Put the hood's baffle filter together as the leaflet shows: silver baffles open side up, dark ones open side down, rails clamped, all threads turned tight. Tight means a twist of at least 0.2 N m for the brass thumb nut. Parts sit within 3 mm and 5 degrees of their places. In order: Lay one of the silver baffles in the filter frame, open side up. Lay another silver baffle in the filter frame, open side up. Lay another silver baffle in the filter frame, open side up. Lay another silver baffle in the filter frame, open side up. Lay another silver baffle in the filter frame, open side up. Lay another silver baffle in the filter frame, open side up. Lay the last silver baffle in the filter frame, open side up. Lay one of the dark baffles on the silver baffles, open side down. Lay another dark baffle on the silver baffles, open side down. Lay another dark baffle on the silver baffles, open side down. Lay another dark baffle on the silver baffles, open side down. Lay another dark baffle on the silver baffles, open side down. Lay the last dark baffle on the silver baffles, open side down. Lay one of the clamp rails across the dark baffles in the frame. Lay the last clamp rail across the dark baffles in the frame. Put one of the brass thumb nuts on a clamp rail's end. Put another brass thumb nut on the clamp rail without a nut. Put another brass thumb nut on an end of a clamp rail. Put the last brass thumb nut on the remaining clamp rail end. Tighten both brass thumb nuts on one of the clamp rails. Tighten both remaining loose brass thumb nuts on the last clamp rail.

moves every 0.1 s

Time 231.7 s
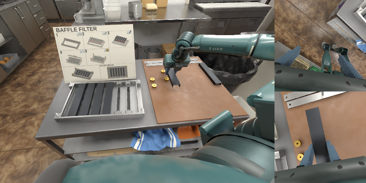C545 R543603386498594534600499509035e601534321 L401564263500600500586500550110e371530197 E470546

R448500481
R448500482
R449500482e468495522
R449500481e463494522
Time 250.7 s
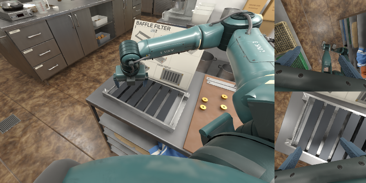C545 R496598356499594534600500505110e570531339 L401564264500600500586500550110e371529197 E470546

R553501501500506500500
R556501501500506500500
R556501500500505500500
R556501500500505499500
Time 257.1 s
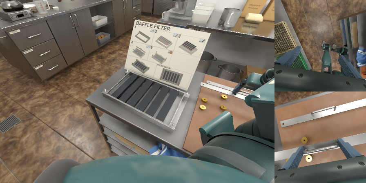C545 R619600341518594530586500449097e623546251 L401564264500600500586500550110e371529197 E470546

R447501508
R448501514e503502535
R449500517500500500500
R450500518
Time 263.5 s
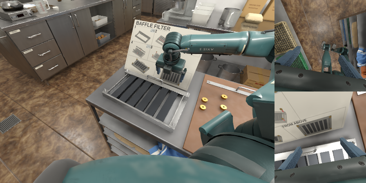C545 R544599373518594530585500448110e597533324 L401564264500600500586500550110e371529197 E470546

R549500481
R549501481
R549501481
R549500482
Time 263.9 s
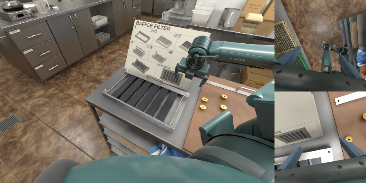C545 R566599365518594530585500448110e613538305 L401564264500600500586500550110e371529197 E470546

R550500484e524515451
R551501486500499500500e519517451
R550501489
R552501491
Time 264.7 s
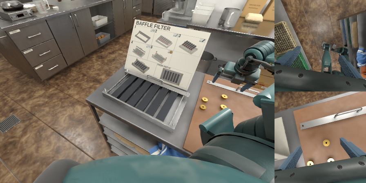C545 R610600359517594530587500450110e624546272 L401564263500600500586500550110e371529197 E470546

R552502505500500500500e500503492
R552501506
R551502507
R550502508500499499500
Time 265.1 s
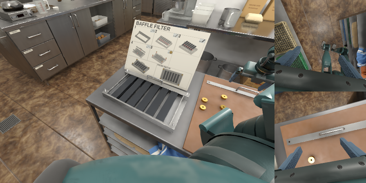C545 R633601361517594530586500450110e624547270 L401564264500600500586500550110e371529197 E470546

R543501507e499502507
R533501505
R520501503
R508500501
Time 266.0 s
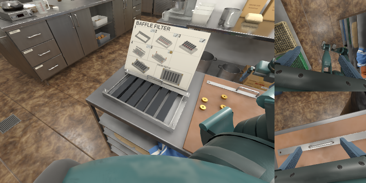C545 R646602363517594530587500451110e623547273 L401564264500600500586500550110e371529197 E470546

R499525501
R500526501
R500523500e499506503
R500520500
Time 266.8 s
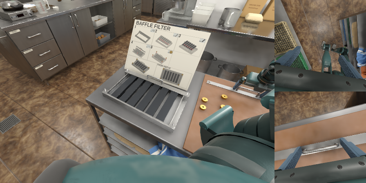C545 R645616363517594530587500450110e623548275 L401563264500600500586500550110e371529197 E470546

R500500500500500500460
R500500500500500500460
R500500500500500500460
R500500500500500500460
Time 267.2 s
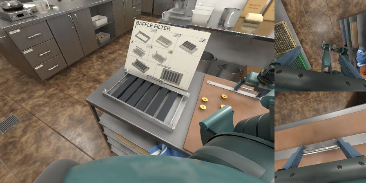C545 R645616363517594530587500450097e623548275 L401564264500600500586500550110e371529197 E470546

R500500500500500500490
R500500500500500500490
R500495500500500500490
R500486500
R499476500
R499468499e501498495
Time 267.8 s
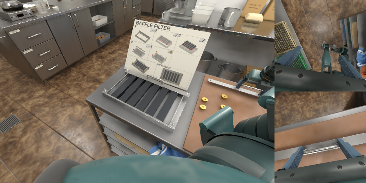C545 R645611363517594530587500451097e623547274 L401563263500600500586500550110e371529197 E470546

R500469500
R500476500
R500486500
R500493500
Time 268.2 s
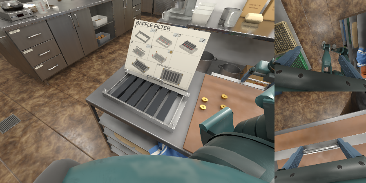C545 R645601363517594530587500450097e623546273 L401563263500600500586500550110e371529197 E470546

hold
hold
R492498489
R484497475
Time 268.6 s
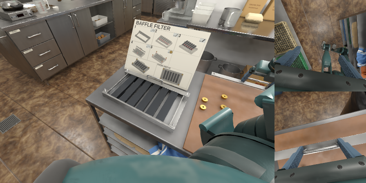C545 R644601361517594530587500451097e623546271 L401563263500600500586500550110e371529197 E470546

R478496463e500506461
R473496458e498506457
R468498458e496503457
R463499462500501500500e494503463
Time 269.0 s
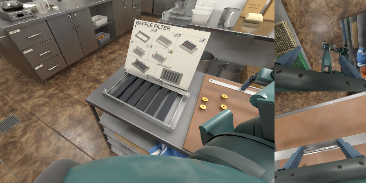C545 R633599345517594530587500450097e623548254 L401563263500600500586500550110e371529197 E470546

R455499476e496501479
R449500491e499501498
R446500502e503499513
R446499508e504500525
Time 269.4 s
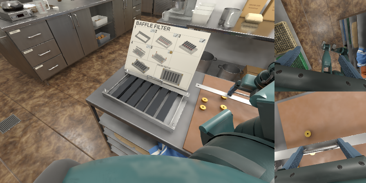C545 R612600339518594530586500449097e622549251 L401564264500600500586500550110e371529197 E470546

R446500511
R446499514500500501500
R446499514
R446499512500500500500e497494552
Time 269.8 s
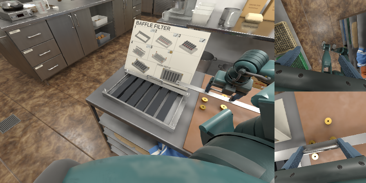C545 R589600344518594530586500449097e624546268 L401563263500600500586500550110e371529197 E470546

R446499510e493494554
R446499508
R446499504
R446500501500500501500
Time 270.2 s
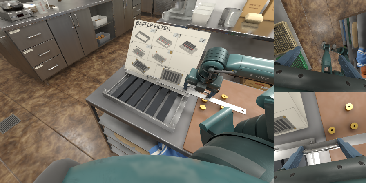C545 R565600348518594529586499448097e619542293 L401564263500600500586500550110e371529197 E470546

R445500498
R445500495
R446500493500500500500
R446500490e452483549
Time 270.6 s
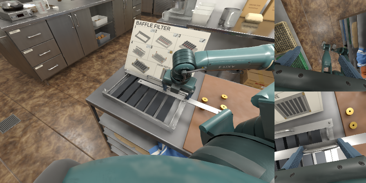C545 R542601346519594529585499448097e604535317 L401564263500600500586500550110e371529197 E470546

R446500487e448484544
R448500485e446488537
R448501484500500501500e444492532
R447501484e441495527
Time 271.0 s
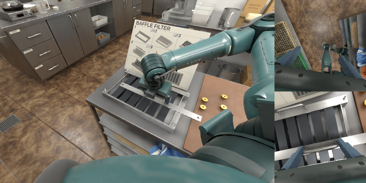C545 R519602340519594530585500447097e580530334 L401564264500600500586500550110e371529197 E470546

R448501483e439498520
R451501484500500500500e442500514
R461499488e455500508
R472499491e469500504
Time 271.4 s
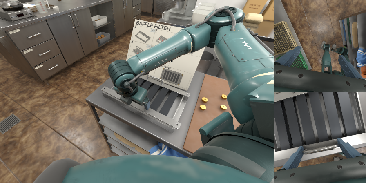C545 R499602334519594530585499447097e556529341 L401564264500600500586500550110e371529197 E470546

R487500495e485501501
hold
hold
hold
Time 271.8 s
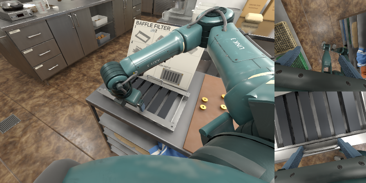C545 R495602333519594530585500447097e552529341 L401563263500600500586500550110e371529197 E470546

R500499500
R501499503
R505499509499500500500
R508499513
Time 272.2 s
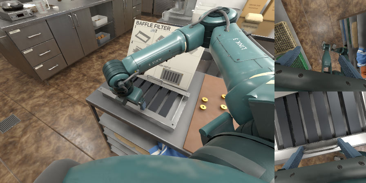C545 R497602335519594529585499447097e554529341 L401563264500600500586500550110e371529197 E470546

R508500513
R506502510
R504503505
R502502502
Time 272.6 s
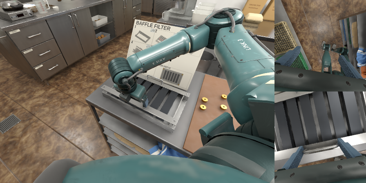C545 R499604339519594529585499447097e558530341 L401563263500600500586500550110e371529197 E470546

hold
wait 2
R499500500
R499502500
R499504499
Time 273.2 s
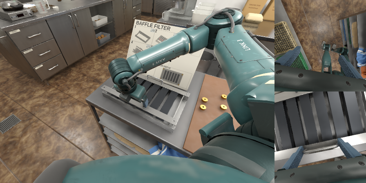C545 R499604339519594529585499447097e557530341 L401563263500600500586500550110e371529197 E470546

R500504499
R500505500
R500506500
R500505500
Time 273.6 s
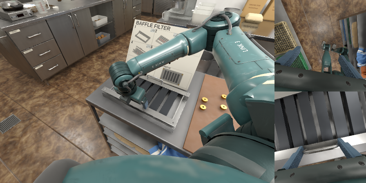C545 R499607339519594529585499447097e557531341 L401563263500600500586500550110e371529197 E470546

R500504500
R500504500
R500504500
R500503499
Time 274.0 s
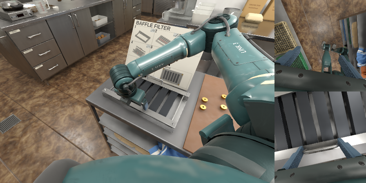C545 R499609339519594529585499447097e557533341 L401563263500600500586500550110e371529197 E470546

hold
hold
hold
R500500500500500500513
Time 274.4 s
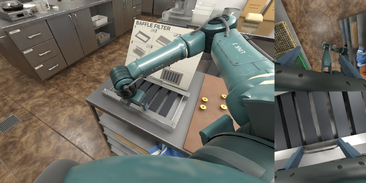C545 R499610339519594529585499447097e557533341 L401563263500600500586500550110e371529197 E470546

hold
R500500500
hold
R500497500
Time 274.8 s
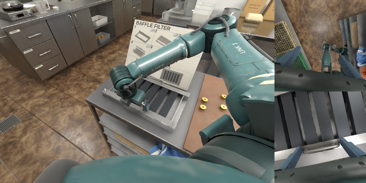C545 R499610339519594529585499447110e557533341 L401563264500600500586500550110e371529197 E470546

R500491500
R500484500
R501478500e503486498
R501475500
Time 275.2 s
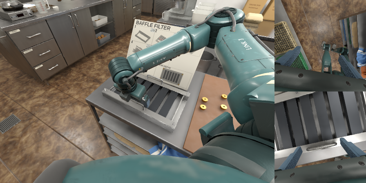C545 R499601339518594529585500447110e558529341 L401563263500600500586500550110e371529197 E470546

R500477500
R500480500
R500484500
R500489500
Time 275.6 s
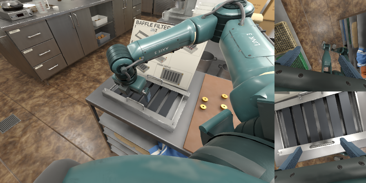C545 R499593339518594529585500447110e559525340 L401563264500600500586500550110e371529197 E470546

R500495500
hold
hold
B500500499
B502503495
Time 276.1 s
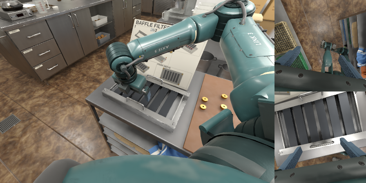C545 R499592339519594529585499447110e559524340 L401563264500600500586500550110e371529197 E470546

R500500500 B505507486
B508511476
B511515465
B515519456
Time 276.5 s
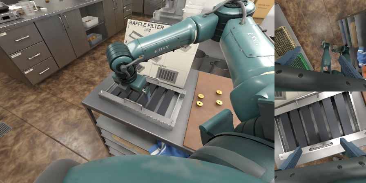C545 R499592339518594529585500447110e559524341 L401563264500600500586500550110e373529195 E470546

B518523448
B520526441
B522529434
B525531429
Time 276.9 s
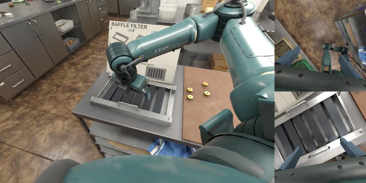C545 R499592339518594529585500447110e558524341 L401563264500600500586500550110e374529194 E470546

B526533425
B527534421
B528534420
B528534421
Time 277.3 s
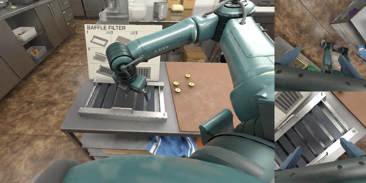C545 R499592339518594529585500447110e558524342 L401563264500600500586500550110e375529193 E470546

B528534421
B527533424
B525531428
B523529432
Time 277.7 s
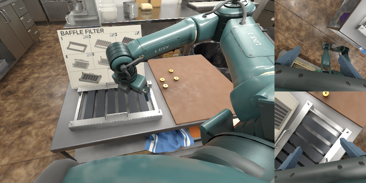C545 R499592339518594529585500447110e559524341 L401563264500600500586500550110e374529194 E470546

B521527438
B518524446
B515520454
B512516463
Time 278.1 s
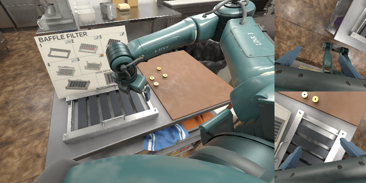C545 R499592339519594529585499447110e559524341 L401563264500600500586500550110e373529196 E470546

B509512473
B506508483
B502503492
hold
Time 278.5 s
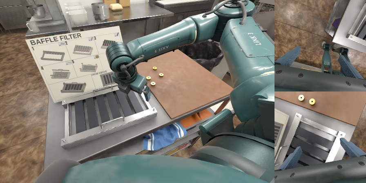C545 R499592339519594529585499447110e560524340 L401563264500600500586500550110e371529197 E470546

hold
hold
hold
hold
hold
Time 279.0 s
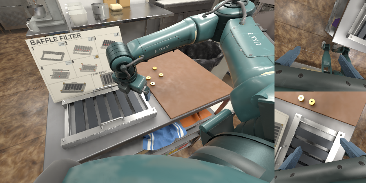C545 R499592339519594529585499447110e559524340 L401563264500600500586500550110e371529197 E470546

R504503511500496500460
R509506523500491500460
R514509534500486500460
R515510540500483500460
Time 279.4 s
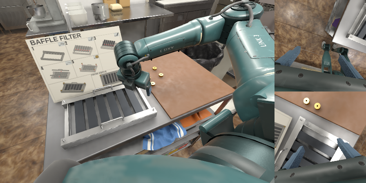C545 R502595348515594531591499458090e566526339 L401563263500600500586500550110e371529197 E470546

R516511543500483500460
R517511544501483500460
R517510544501482500466
R517510544500481500500e517503493
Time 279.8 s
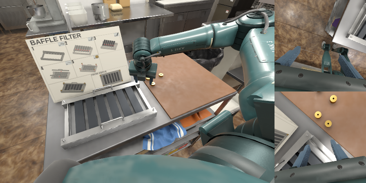C545 R509600367506594533599499483054e577529336 L401563264500600500586500550110e371529197 E470546

R516508543500482500500
R516506543501482501500
R517504542501482501500
R517503542501482500500
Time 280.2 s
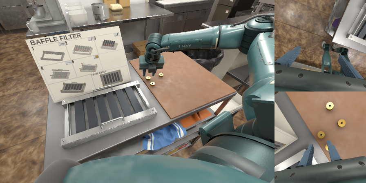C545 R517603385496594534599500510038e582531333 L401563264500600500586500550110e371529197 E470546

R516502542501482500500
R515502543500482500500
R515501542500482500500
R515501539501483500500
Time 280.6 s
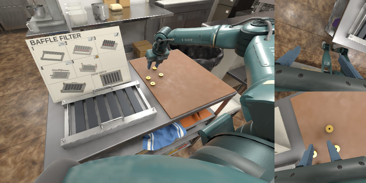C545 R524604404488594531593500536038e580534334 L401563263500600500586500550110e371529197 E470546

R512501531501486500500
R509501521501490500500
R504500511
hold
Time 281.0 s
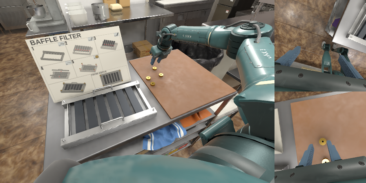C545 R528604414483594530587500550038e577536336 L401563263500600500586500550110e371529197 E470546

R500500500500500500500
hold
R500500500
R500502501
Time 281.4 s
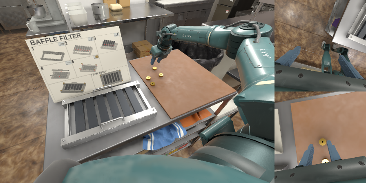C545 R528604414483594530587500550038e577536336 L401563264500600500586500550110e371529197 E470546

R500510503
R500519506
R500523506
R501523504
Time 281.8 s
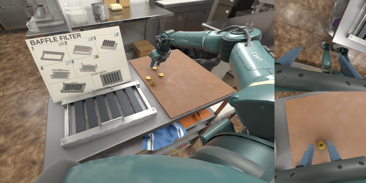C545 R528612416483594530587500550038e574539337 L401563263500600500586500550110e371529197 E470546

R501520502
R500516501
R500509500
hold
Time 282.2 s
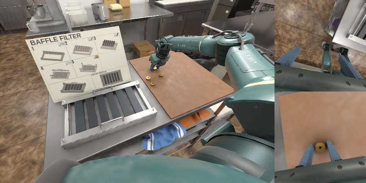C545 R528617417483594530587500550038e572542338 L401563264500600500586500550110e371529197 E470546

hold
R500502500500500499462
hold
hold
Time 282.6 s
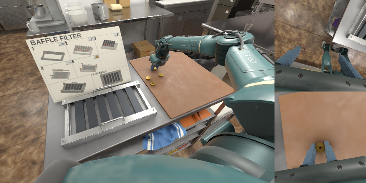C545 R528617417483594530587499550025e571542338 L401563264500600500586500550110e371529198 E470546

hold
R501501500
R501494500e501493500
R501485500
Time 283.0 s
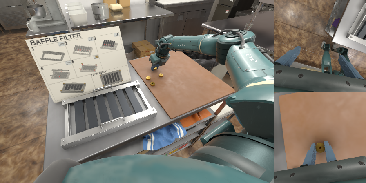C545 R528616416483594530587499550024e572542338 L401563263500600500586500550110e371529197 E470546

R500475501500500501500
R500472500
R500476500
R500484500
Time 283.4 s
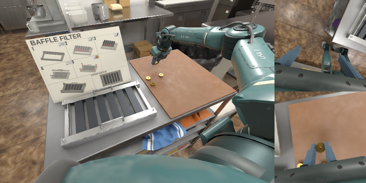C545 R528606417483594530587500550024e574537337 L401563264500600500586500550110e371529197 E470546

R500492500
hold
hold
hold
R491498488500499500500
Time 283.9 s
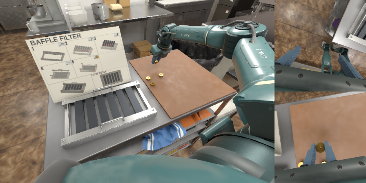C545 R528604417483594530587500550024e574536337 L401563263500600500586500550110e371529197 E470546

R482495476
R473493466500498500500
R467493461
R462493461499498500500
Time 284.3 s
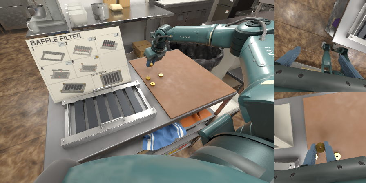C545 R517602403482594530586500552024e578533335 L401563264500600500586500550110e371529197 E470546

R458493464499498500500e489489504
R454495467500498500500e483490506
R452497468500498500500
R452498469499497500500
